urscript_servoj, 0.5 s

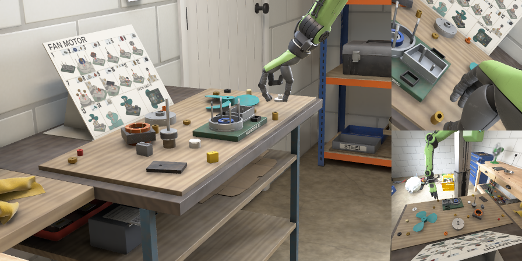R joints -47 55 63 12 72, 149 -596 79, -1 1 -100, 93 -36 -1, 32, tips 15 23 125, 24 71 125, 7 70 125, -10 40 66. Torso joints 943. Base. Camera 308 1088 491, 5 -96 -29, -100 -4 -4
servoj([-0.8161, 0.9588, 1.1042, 0.2073, 1.2522])
rq_move(169)
set_thumb([0.015, 0.023, 0.125])
set_index([0.024, 0.071, 0.125])
set_middle([0.007, 0.070, 0.125])
set_ring([-0.010, 0.040, 0.066])
set_torso([0.943])
set_base([0.000, 0.000, 0.0000])

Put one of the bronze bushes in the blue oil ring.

servoj([-0.6843, 0.8332, 1.0643, 0.0277, 1.2808])
set_middle([0.006, 0.069, 0.124])
set_base([0.000, 0.000, -0.0003])
